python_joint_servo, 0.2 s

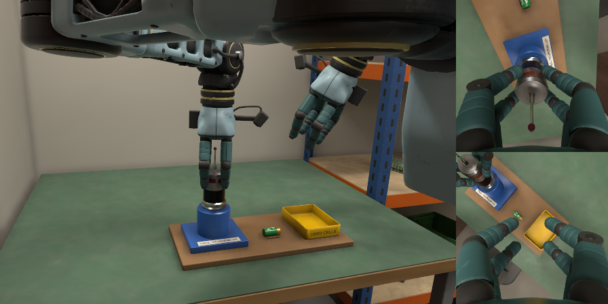R joints 88 40 -87 117 -107 75 -45, 470 -51 215, 34 23 -91, 56 -83 0, 32, tips 19 -24 131, 19 24 131, -19 24 131, -19 -24 131. L joints 88 32 -96 88 -92 83 -148, 510 122 137, 0 1 -100, -91 41 0, 21, tips 19 18 132, 19 -19 132, -19 -20 132, -19 20 132. Torso joints 724. Base. Camera -88 381 358, 87 -41 -26, -42 -91 3
right.servo_j([1.539, 0.702, -1.520, 2.049, -1.874, 1.305, -0.782])
right.gripper.move(0.032)
right.move_thumb(0.019, -0.024, 0.131)
right.move_index(0.019, 0.024, 0.131)
right.move_middle(-0.019, 0.024, 0.131)
right.move_ring(-0.019, -0.024, 0.131)
left.servo_j([1.530, 0.556, -1.678, 1.541, -1.611, 1.443, -2.578])
left.gripper.move(0.021)
left.move_thumb(0.019, 0.018, 0.132)
left.move_index(0.019, -0.019, 0.132)
left.move_middle(-0.019, -0.020, 0.132)
left.move_ring(-0.019, 0.020, 0.132)
torso.move(0.724)
base.move(0.000, 0.000, 0.000)

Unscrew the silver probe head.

right.servo_j([1.539, 0.701, -1.520, 2.048, -1.873, 1.304, -0.783])
right.move_thumb(0.019, -0.023, 0.131)
left.servo_j([1.528, 0.555, -1.678, 1.538, -1.612, 1.441, -2.580])
left.gripper.move(0.001)
left.move_thumb(0.019, 0.009, 0.126)
left.move_index(0.019, -0.001, 0.123)
left.move_middle(-0.019, 0.000, 0.123)
left.move_ring(-0.019, 0.000, 0.123)
